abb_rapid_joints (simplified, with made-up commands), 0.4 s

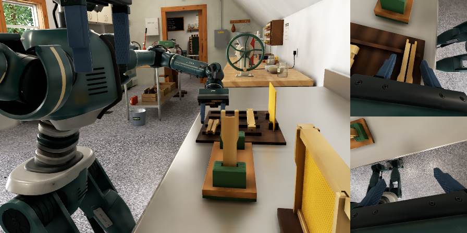R joints 163 72 -124 113 -56 116 -137, 298 -353 1206, -1 1 -100, -1 -100 0, 110. L joints 86 82 -99 110 -50 62 -77, 383 265 952, 1 -70 -71, -100 -1 0, 56. Torso joints 395. Base. Camera 478 -732 1224, -22 94 -25, 98 21 -4
T_ROB_R: MoveAbsJ [163.4,72.3,-124.0,112.8,-55.6,116.1,-137.3], v10, fine, tool0;
T_ROB_R: g_MoveTo 110.0;
T_ROB_L: MoveAbsJ [86.1,81.8,-98.7,109.6,-50.5,61.6,-77.4], v10, fine, tool0;
T_ROB_L: g_MoveTo 56.0;
Set_torso [394.9];
Set_base [0.0,0.0,0.0];

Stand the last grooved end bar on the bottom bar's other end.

T_ROB_L: MoveAbsJ [83.3,80.8,-99.7,108.3,-50.5,59.4,-80.6], v60, fine, tool0;
Set_base [0.0,0.1,0.0];
